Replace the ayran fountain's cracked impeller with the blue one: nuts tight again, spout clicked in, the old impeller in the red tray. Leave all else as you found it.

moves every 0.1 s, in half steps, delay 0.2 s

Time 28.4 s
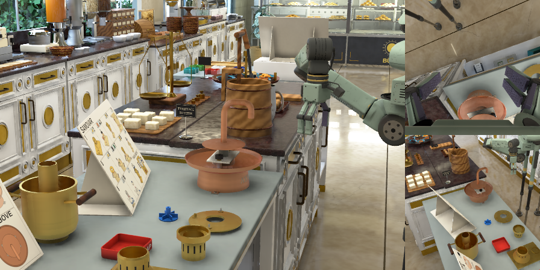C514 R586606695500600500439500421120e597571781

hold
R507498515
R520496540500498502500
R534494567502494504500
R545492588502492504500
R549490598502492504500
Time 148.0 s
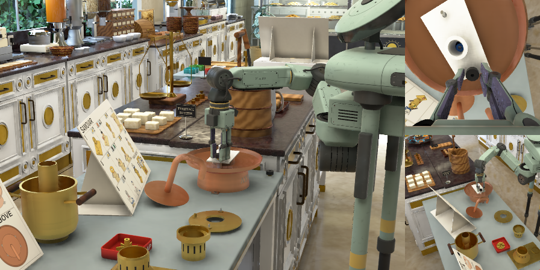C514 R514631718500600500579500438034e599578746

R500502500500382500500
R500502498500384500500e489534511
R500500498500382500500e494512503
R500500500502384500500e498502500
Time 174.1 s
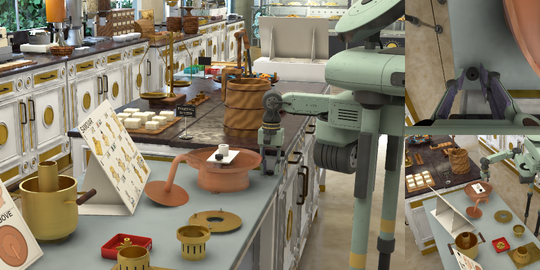C514 R560656754500600500405500530026e649602737

hold
hold
hold
hold
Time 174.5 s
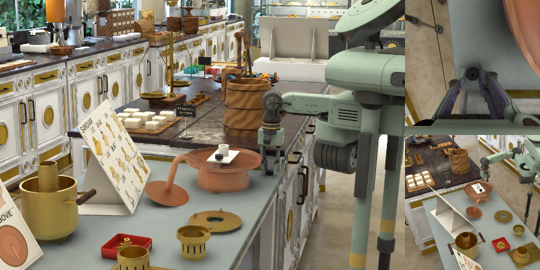C514 R560656754500600500405500530025e649602737

hold
R500474500500486500500
R500444500500468500500
R500416500500450500500
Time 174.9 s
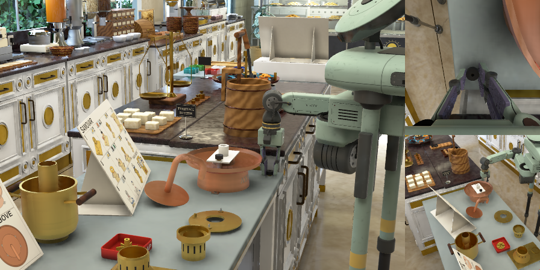C514 R560654754500600500403500526025e648601737

R500396500500438500500e491436489
R490390497500430498500e479432494
R475392492500422498500e461454510
R445422487500418500500e440466524
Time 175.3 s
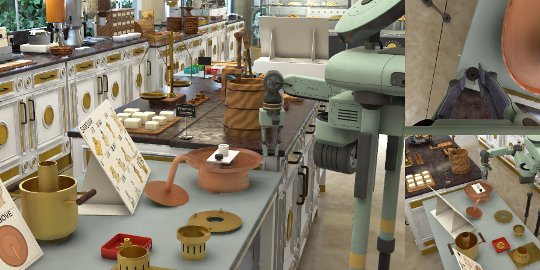C514 R559632754500600500402500480025e646590735

R414446480500416500500e416458530
R395474474500422498500e403474537
R389494474500428500500e397492538
R393504476500432502500
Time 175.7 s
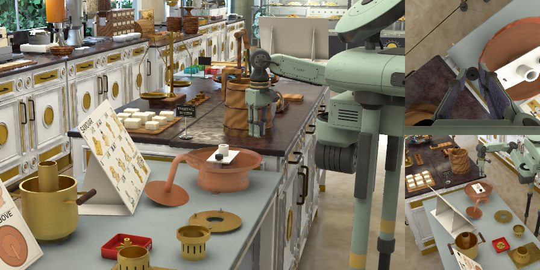C514 R543619749501600500431501427025e629582742

R406510479500438502500
R438526486500450502500
R475538494500464502500
R496528498500480502500
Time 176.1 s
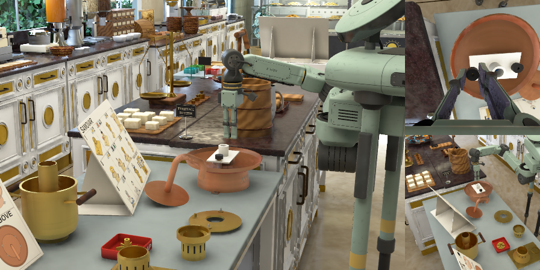C514 R523622745501600500471500404025e610585748

hold
hold
hold
hold
hold
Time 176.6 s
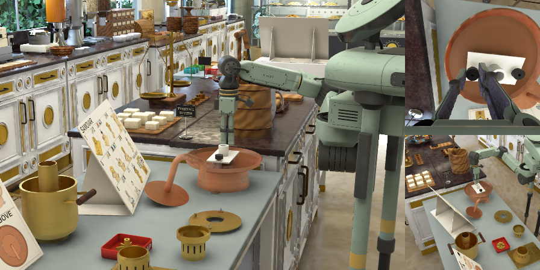C514 R523626745500600500480500402025e609588749

hold
R500508502
R500516502
R498520500
R500518500
hold
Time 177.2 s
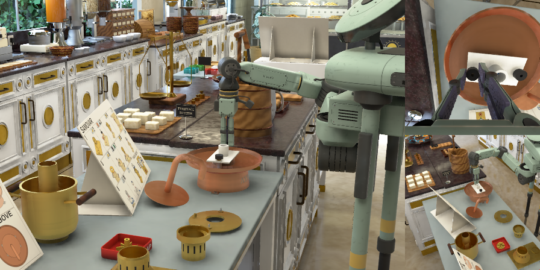C514 R522628745500600500480500402025e610589749

hold
R500500500
hold
R500502500500508500500
R500506500500550500500
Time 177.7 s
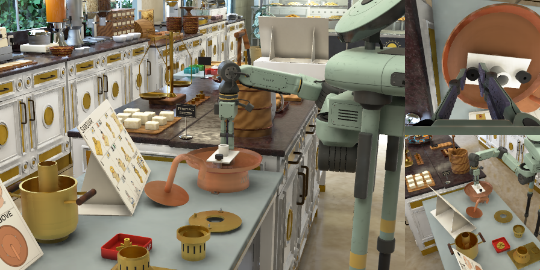C514 R522630745500600500480500402025e610590749

R502508500500594500500
R502504502500612500500e513460485
R502504502500618500500
R502504500500618500500
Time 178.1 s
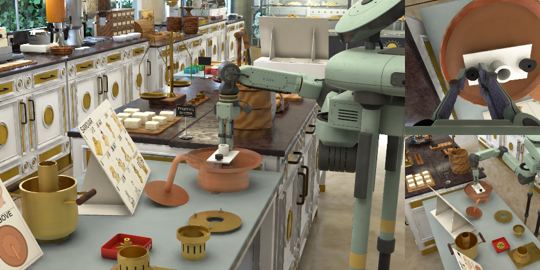C514 R522630745500600500437500422025e611585747

R502504500500618500500e505488493
R502504500500620500500e502506502
R502504500500618500500e502506502
R502504500500618500500e502500500
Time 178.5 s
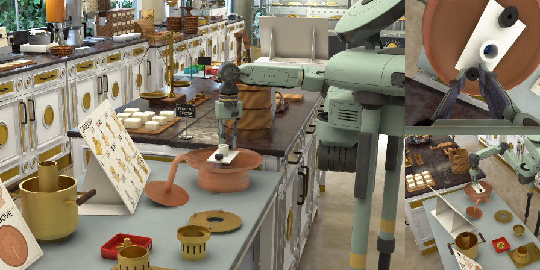C514 R522631745500600500400500501025e612580746

R502504500500620500500e502500500
R502506500500618500500e500508504
R502506500500618500500e502500500
R502506500500620500500e502502500
